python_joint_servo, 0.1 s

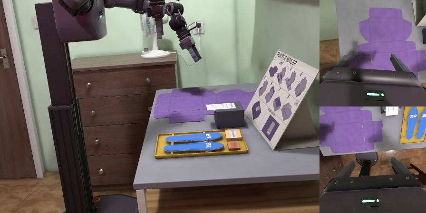R joints 131 43 -115 120 -79 27 163, 410 -171 371, 0 0 -100, 0 -100 0, 110. L joints 71 50 -83 101 -58 -25 123, 568 167 193, 43 -16 -89, -16 -98 10, 110. Torso joints 900. Base. Camera 520 -1882 567, -8 95 -29, 99 5 -9
right.servo_j([2.293, 0.753, -2.014, 2.100, -1.379, 0.476, 2.848])
right.gripper.move(0.110)
left.servo_j([1.244, 0.874, -1.451, 1.760, -1.015, -0.436, 2.144])
left.gripper.move(0.110)
torso.move(0.900)
base.move(0.000, 0.000, 0.000)

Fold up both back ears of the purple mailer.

right.servo_j([2.291, 0.753, -2.015, 2.101, -1.378, 0.474, 2.849])
left.servo_j([1.120, 0.896, -1.368, 1.754, -0.980, -0.541, 2.098])
